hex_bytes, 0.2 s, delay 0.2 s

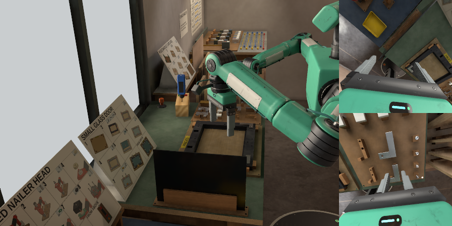R 400 764 1819, 0 100 0, 24 0 97, 34. L 139 513 1038, 1 100 0, -34 0 94, 110. Base. Camera 821, -2 41 91, 100 6 0

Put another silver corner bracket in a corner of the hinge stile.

7FF80288A8027F77FEB16800800800800800800000800800800
